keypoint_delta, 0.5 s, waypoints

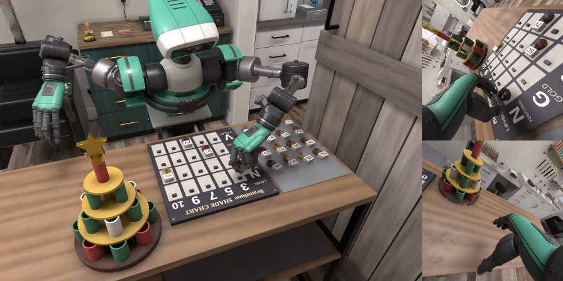R -437 480 708, 0 100 -1, -4 -1 -100, 96, tips 15 -12 123, 21 106 124, 4 106 125, -13 107 122, -28 104 102. L 102 576 646, 6 98 -19, 95 0 33, 24, tips 15 -27 124, 23 -67 125, 6 -65 126, -10 -43 56, -22 -42 51. Base. Camera 1503, 0 60 80, 100 0 0

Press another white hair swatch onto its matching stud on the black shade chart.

R501499499500500500500501500 L438520490486500496514500504t501491498i500504499m501505498r500500500l501501501 B500500500
